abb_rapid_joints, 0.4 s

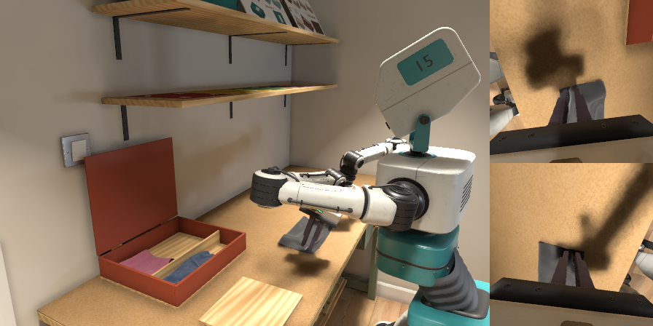R joints 91 50 -91 131 74 -79 -19, 402 -135 29, 28 14 -95, -93 -18 -31, 16. L joints 100 37 -100 138 74 -84 23, 354 110 30, 32 -2 -95, 93 18 31, 16. Torso joints 253. Base. Camera -179 1092 596, 62 -75 -25, -77 -63 -1
T_ROB_R: MoveAbsJ [90.6,50.1,-91.3,131.4,74.5,-78.5,-18.9], vmax, fine, tool0;
T_ROB_R: g_MoveTo 15.9;
T_ROB_L: MoveAbsJ [99.8,36.7,-99.9,138.2,73.8,-84.1,23.4], vmax, fine, tool0;
T_ROB_L: g_MoveTo 16.0;
Set_torso [253.2];
Set_base [0.0,0.0,0.0];

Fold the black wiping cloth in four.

T_ROB_R: MoveAbsJ [91.0,50.3,-90.9,131.8,75.1,-78.9,-18.8], vmax, fine, tool0;
T_ROB_R: g_MoveTo 18.9;
T_ROB_L: MoveAbsJ [100.2,36.9,-99.3,138.5,74.5,-84.3,23.5], vmax, fine, tool0;
T_ROB_L: g_MoveTo 19.0;
Set_base [0.0,0.1,0.0];
